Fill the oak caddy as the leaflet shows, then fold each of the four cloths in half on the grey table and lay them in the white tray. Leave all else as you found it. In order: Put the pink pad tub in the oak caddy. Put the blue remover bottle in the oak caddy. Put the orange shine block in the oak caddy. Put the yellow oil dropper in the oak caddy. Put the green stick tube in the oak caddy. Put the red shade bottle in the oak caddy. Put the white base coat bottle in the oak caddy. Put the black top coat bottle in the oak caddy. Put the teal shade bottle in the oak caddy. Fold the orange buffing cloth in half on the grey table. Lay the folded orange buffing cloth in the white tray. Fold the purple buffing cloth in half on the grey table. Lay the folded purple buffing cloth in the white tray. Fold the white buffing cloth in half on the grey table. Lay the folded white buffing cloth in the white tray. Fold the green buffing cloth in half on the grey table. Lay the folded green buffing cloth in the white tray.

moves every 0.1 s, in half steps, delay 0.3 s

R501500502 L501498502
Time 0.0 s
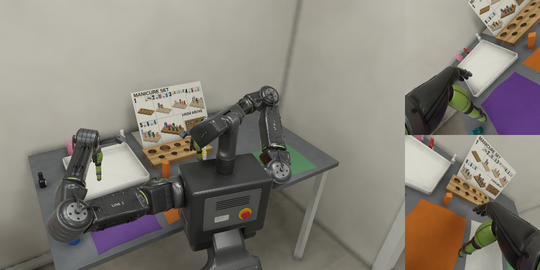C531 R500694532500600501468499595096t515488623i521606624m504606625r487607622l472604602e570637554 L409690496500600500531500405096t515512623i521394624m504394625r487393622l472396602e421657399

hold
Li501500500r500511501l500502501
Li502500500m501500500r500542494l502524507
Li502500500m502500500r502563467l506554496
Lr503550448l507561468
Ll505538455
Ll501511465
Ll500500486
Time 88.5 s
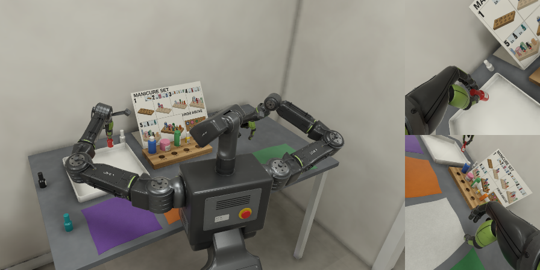C531 R557695580500600500410500544038t515520624i524573625m506573625r490541565l479539559e640675536 L399706583497600509526509404011t515469625i523444625m506443625r490457556l478458551e397680484

L577498485500534500500
L576498495499534498500
L574498501499534498500
L574498504500534500500
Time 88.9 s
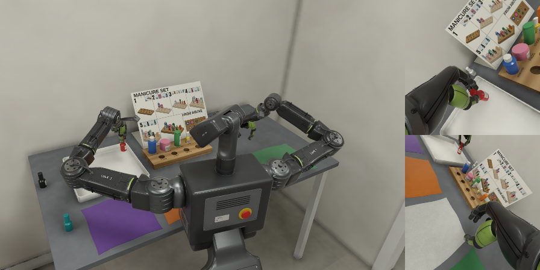C531 R556695579500600500410500544038t515520624i524573625m506573625r490541565l479539559e640675536 L416706576499600509502509400011t515469625i523444625m506443625r490457556l478458551e395681478

L572498505500534500500
L572498505500534500500
L571498503498532501500
L573500502498532501500e516498535
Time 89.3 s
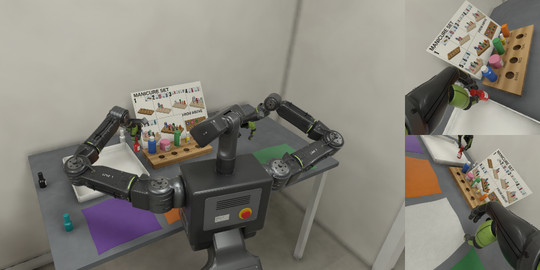C531 R557695580500600500410500544038t515520624i524573625m506573625r490541565l479539559e640675536 L432706577502600509476509403011t515469625i523444625m506443625r490457556l478458551e396681482

L574498504500534500500e518498538
Re502494496 L573498506500534500500e521498541
L576500512500532500500
L576502523500526500500
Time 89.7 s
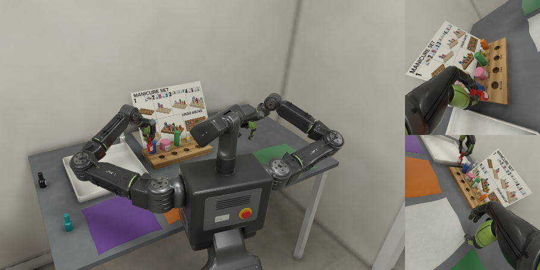C531 R557695580500600500410500544038t515520624i524573625m506573625r490541565l479539559e640675536 L448706578503600507453508412011t515469625i523444625m506443625r490457556l478458551e399681489

L576500539500516500500t499485495i499506498m500507497
L566508550
L554516550502502499500
L535522537
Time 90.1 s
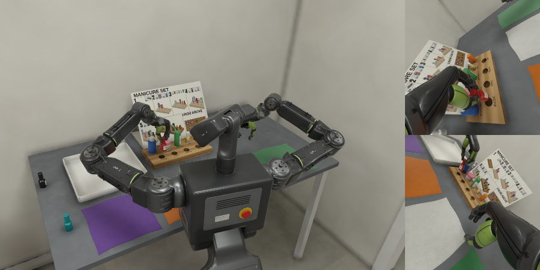C531 R557695580500600500410500544038t515520624i524573625m506573625r490541565l479539559e640674535 L462706581504600506437507423011t515469625i523444625m506443625r490457556l478458551e405681499

L514526517
L500520504
L497510499
hold
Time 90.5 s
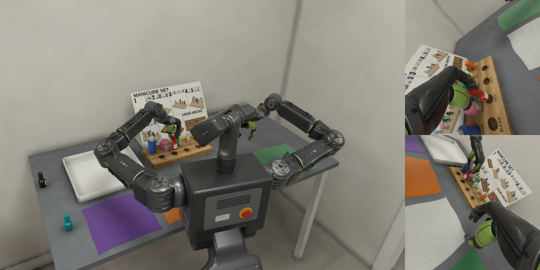C531 R557695580500600500410500544038t515520624i524573625m506573625r490541565l479539559e640674535 L474710592504600506434507425011t514469624i524444625m506442626r490457556l478458551e414683511

hold
hold
L500500496e497490499
L500504496498500501500e499494498
L500506496t501486496
